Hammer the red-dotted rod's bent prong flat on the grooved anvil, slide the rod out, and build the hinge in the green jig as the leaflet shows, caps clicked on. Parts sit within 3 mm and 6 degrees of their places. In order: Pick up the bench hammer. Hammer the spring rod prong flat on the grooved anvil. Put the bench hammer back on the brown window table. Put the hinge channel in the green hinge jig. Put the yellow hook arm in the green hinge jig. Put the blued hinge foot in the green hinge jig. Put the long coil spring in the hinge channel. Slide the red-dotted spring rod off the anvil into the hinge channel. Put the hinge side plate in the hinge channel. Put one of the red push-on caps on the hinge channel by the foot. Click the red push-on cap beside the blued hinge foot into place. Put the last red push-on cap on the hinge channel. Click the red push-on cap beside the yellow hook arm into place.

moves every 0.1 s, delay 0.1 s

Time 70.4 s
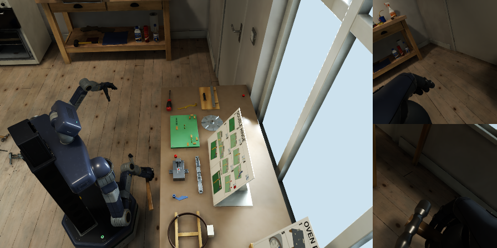C548 R428900493491599514596505526018t515532624i520565625m504565626r487564622l472560608e407861401 L362816613535593503477512403096t515512623i521394624m504394625r487393622l472396602e287827563

R500479499e500480500 L499480499e500481500
R500479499e500480500 L500479499e501480500
R500477499e499480501 L500478499e501479501
R500478499e499480501 L500479499e500480500
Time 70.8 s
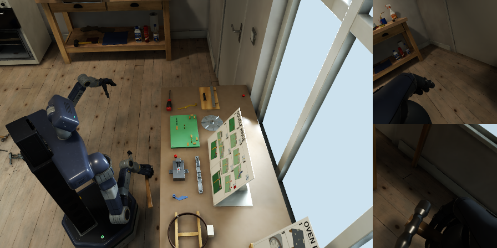C548 R428890493491599513596505526018t514532624i520565625m504565626r487564622l472560608e407850401 L362806613535593503477512403096t515512623i521394624m504394625r487393622l472396602e287816563

R500478500e500480501 L499479499e500480500
R500478499e500480501 L499478499e500480500
R500479499e500480500 L500479499e500480500
R500479499e500480500 L500480499e500480500
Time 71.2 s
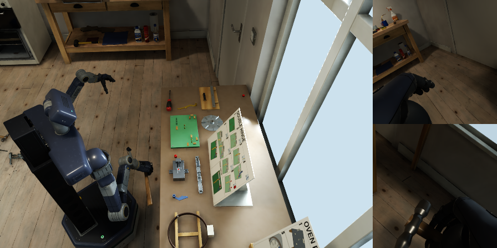C548 R428881493491599513596505526018t514532624i520565625m504565626r487564622l472560608e407841401 L362797613535593503477512403096t515512623i521394624m504394625r487393622l472396602e287807563

R500478499e500480501 L500479499e500480500
R500478499e499480500 L500480498e500481500
R500481499e500480500 L500482498e500482499
R500485499e500480500 L499485499e500485497
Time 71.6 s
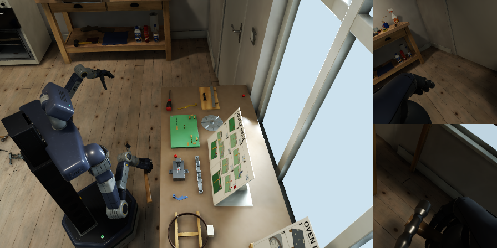C548 R428873493491599513596505526018t514532624i520565625m504565626r487564622l472560608e407835401 L362789613535593503477512403096t515512623i521394624m504394625r487393622l472396602e287800563

R499488499e500485500 L499489499e500489498
R499491499e500492500 L500492499e500493499
Re500497501 L500495499
hold
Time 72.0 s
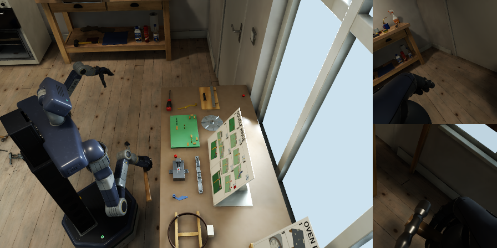C548 R428868493491599514596505526018t514532624i520565625m504565626r487564622l472560608e407828400 L362784613535593503477512403096t515512623i521394624m504394625r487393622l472396602e287795562

hold
R500497499
hold
hold
